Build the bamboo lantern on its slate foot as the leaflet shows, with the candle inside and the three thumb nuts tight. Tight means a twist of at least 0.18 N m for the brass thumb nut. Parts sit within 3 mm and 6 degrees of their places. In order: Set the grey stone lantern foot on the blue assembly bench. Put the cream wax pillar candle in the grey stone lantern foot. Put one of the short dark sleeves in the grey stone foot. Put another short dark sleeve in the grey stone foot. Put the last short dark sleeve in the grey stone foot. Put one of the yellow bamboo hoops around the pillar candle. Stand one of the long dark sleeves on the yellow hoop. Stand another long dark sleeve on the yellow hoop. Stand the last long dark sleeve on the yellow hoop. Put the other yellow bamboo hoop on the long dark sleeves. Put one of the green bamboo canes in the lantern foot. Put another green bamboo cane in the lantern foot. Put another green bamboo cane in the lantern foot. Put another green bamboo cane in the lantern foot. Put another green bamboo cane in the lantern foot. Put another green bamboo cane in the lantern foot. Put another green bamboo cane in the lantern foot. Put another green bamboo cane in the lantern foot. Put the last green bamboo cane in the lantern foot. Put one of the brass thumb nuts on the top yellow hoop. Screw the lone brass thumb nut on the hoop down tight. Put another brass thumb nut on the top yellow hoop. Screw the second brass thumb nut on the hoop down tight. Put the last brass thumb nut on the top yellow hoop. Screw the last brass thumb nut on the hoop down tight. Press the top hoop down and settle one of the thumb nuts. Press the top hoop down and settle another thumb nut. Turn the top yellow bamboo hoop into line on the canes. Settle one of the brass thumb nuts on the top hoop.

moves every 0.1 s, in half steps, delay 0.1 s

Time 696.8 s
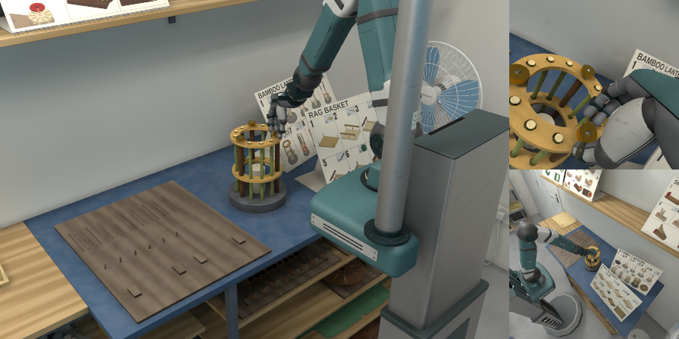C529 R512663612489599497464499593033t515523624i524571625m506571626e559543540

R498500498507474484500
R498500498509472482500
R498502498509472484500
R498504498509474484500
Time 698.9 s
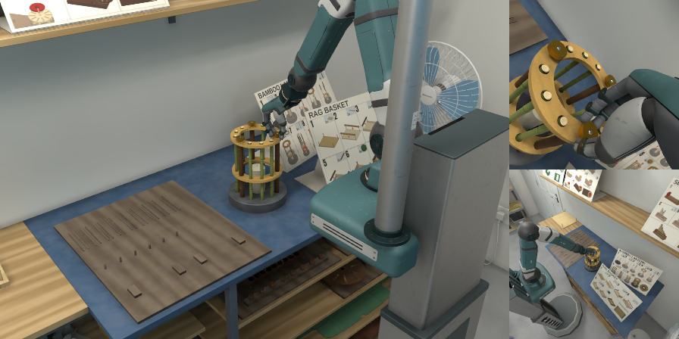C529 R512665612511599511432500573020t515527625i525560626m506564625e558544540

Rt503531489i497487495m499486494
Rt503529489m500486494
Rt503529489i497486495
Rt503530488m500485493
hold
Rt503531487
Rt503532487i498485495m500484493
Rt504533486i498484494
R500500502498506502500i497484494m499483492
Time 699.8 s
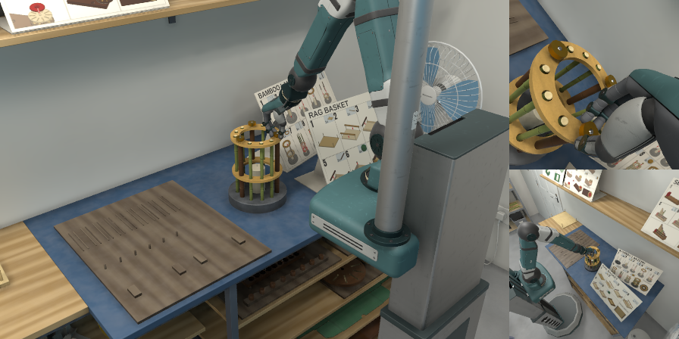C529 R512665612511599511431500573016t515530625i524560625m506563625e558544540

R500500502494512506500t504534485
R502500502492516508500t504536484m499482491
R502498504490520510500t505538482i496483492m500480490
R502500504491522512500t506538482
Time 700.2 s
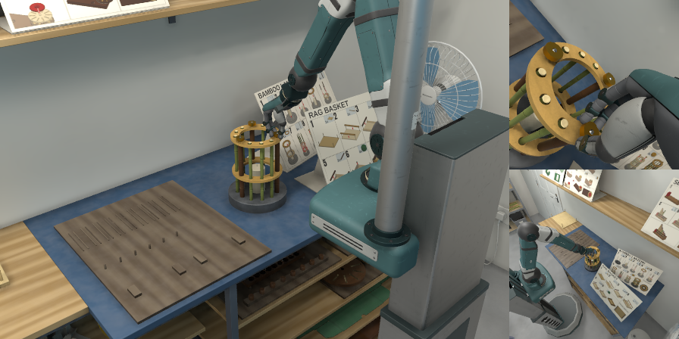C529 R512665612508599507437500578015t513530624i524559625m505563626e558544541

R502500504493522512500t507538482
R504500504493522512500t508538482i497484493m502481491
R504500504493522512500
R504500504493522512500
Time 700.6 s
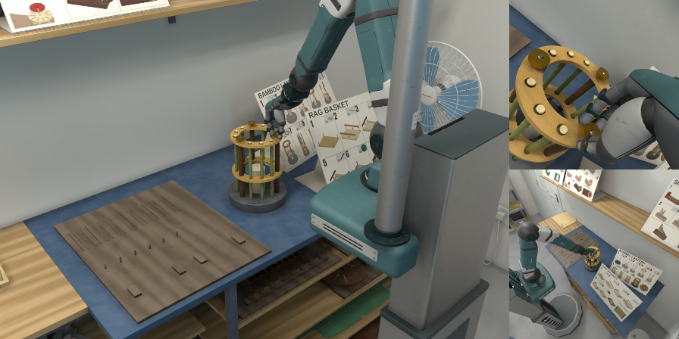C529 R512665612499600500450499587014t512531624i524557624m503562625e558544541

R502502502493522512500
R502502502493522514500
R502504502495520514500
R502504502495520514500
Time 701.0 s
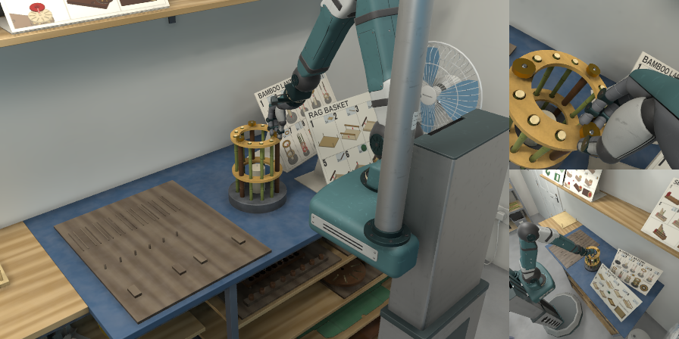C529 R512664612489599496464499593014t511530624i525556624m505563625e559544541

R502504502495520512500t510539481m500481492
R502504500494514508500
R500504500
hold
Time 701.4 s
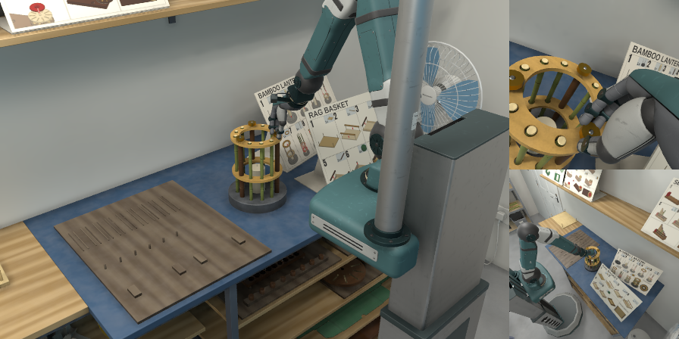C529 R512664612480598496475499597015t511530624i525556624m506563624e559544541

Rt511539481
Rt509530488i497489495m499485494
R500502500t503511498i499496499m500495499
R500500500t499499500i500501500m500501500
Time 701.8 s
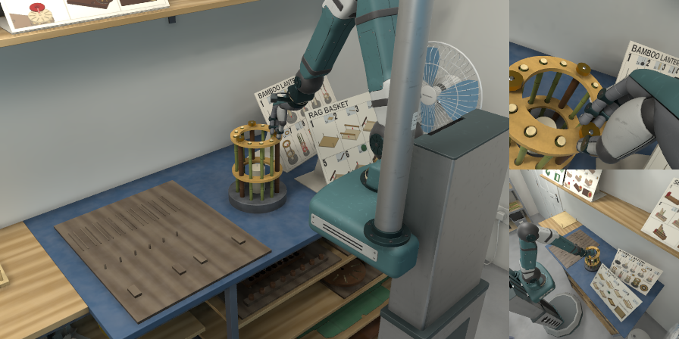C529 R512664612480598496476499597015t512530624i525556624m506563624e559544541

R500498500t500497500i500503500m500503500
R500494498t500496499i500505499m500505500
R498492498t502492499i501512500m500511500
R498492498t503494500i499513501m500508501
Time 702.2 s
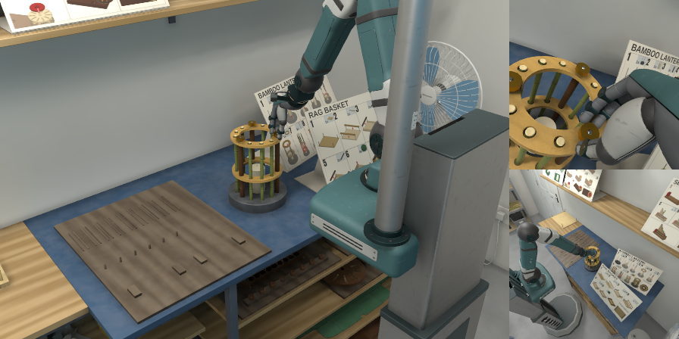C529 R512664612480598495476500597022t511526625i525560625m506566624e559543540

Rt503497500i499508501m500502501
Rt502501500
Ri499499500
hold
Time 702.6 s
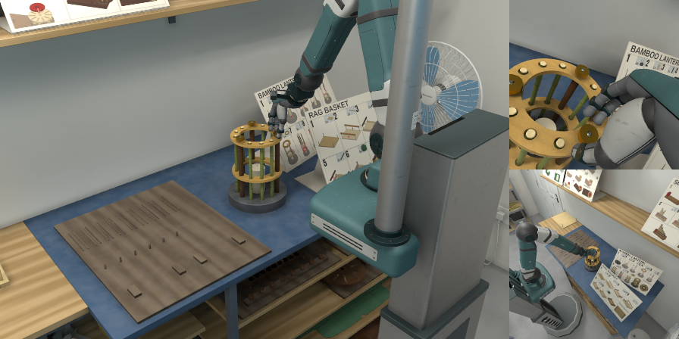C529 R512663612480598495476500597035t514521624i525571625m506572625e560543540

hold
R500500500502496498500
R500500500504490494500
R500500500506486490500
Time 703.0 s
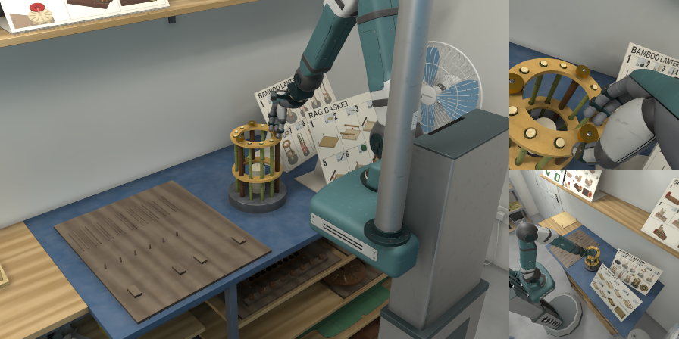C529 R512663612481598495474500597033t515522624i524570625m506571625e560543540

R500500500505482488500
R498500500507478484500
R498500500507474482500
R498500500507472482500
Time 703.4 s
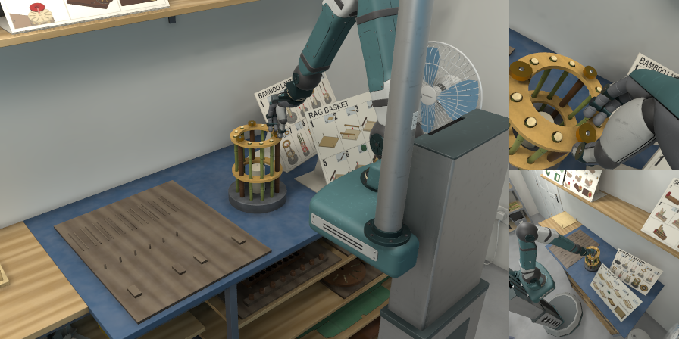C529 R512663612492600498460499592033t515522624i524570625m506571625e559543540

R498500498509472482500
R498500498509474484500
R498500498509474484500
R498504498507476486500
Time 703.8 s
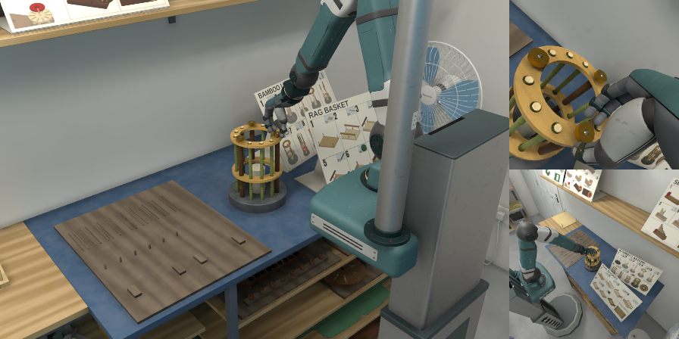C529 R512663612504600504442499582033t515522624i524570625m506571625e559543540

R498508498508480490500
R498508498506486494500
R498506498504492496500
R498502498502496498500
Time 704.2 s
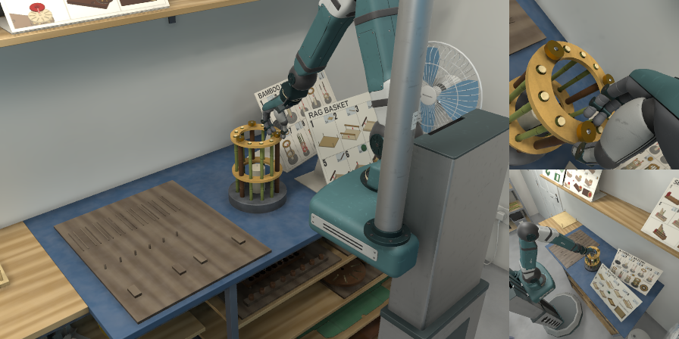C529 R512664612511599510432500574033t515522624i524570625m506571625e558544540

hold
hold
Rt501504500i500495500m500495500
hold
Rt500504500i500495500m500495500
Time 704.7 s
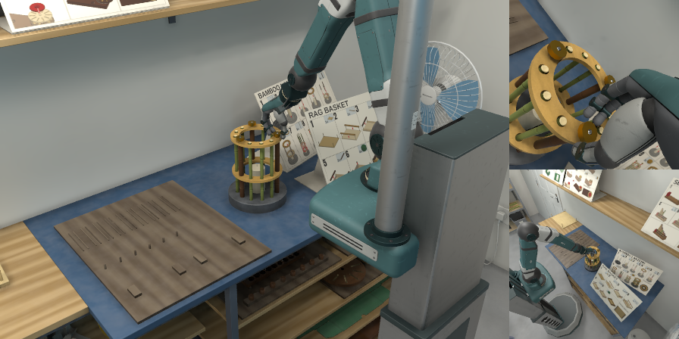C529 R512664612511599511431500573032t515523624i524570625m506570625e558544540

Rt500504500i500495500m500495500
Ri500495500m500495500
Rt500499500i500495500m500495500
Ri500495500m500500499
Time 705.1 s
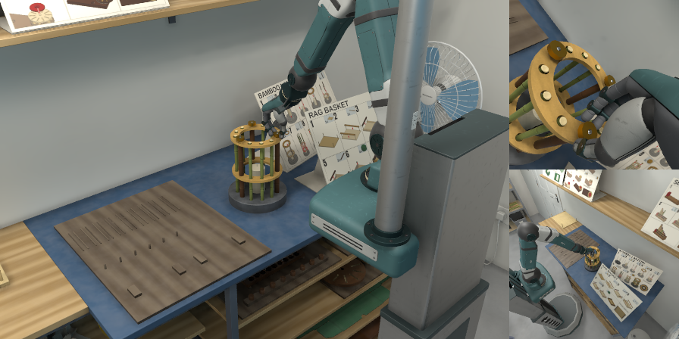C529 R512664612511599511431500573021t515527624i524563625m506564626e558544540

Rt500502500i500499500m500498499
Rt501517496i499494498m500492497
Rt503529490i497488495m499486494
Ri497487495m499486494
Ri498486495m499485494
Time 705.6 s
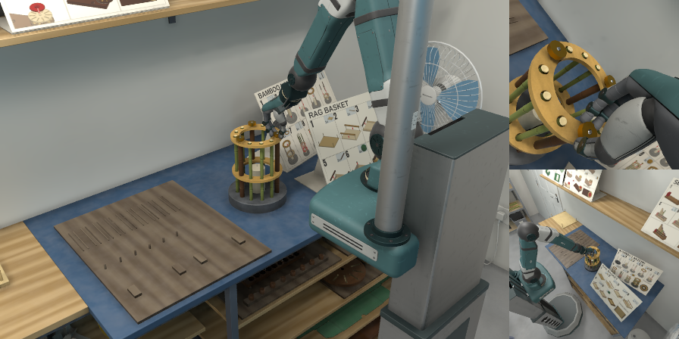C529 R512664612511599511431500573017t516529624i524560625m506562625e558544540

Rt502529489i498485494m500483493
Rt501525491i498487495m500485493
Rt500525491
hold
Rt500528490m500485493
Rt501533486i497485493m500482491
R502500502498506502500t501536484i496483493m499481490
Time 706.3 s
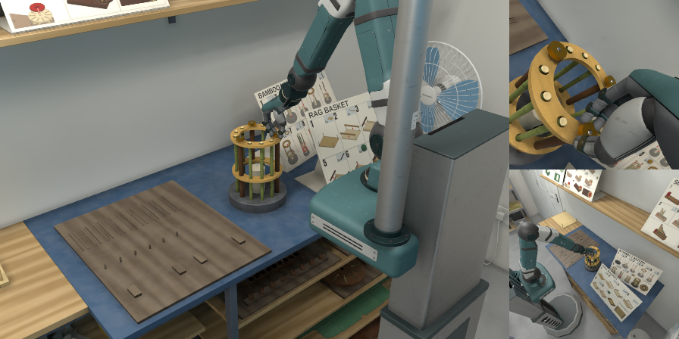C529 R512664612511599511431500573016t517529624i524559625m506562625e558544540

R502500502494512506500
R502500502492516508500
R504500504492520510500
R504500504491522512500
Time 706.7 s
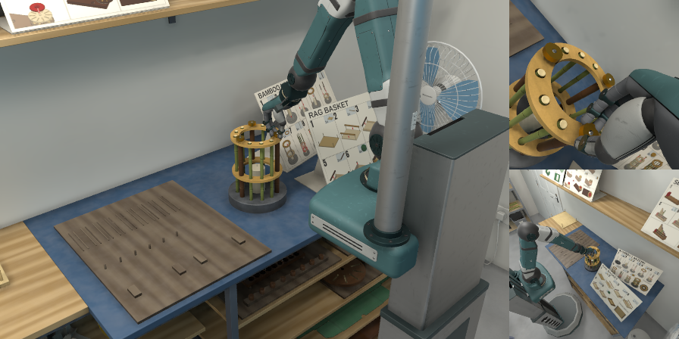C529 R512664612508599507437500577015t515530624i522558625m504562625e558544540

R504500504491522512500
R506500504493522512500
R506502504493522514500
R506502504493524514500
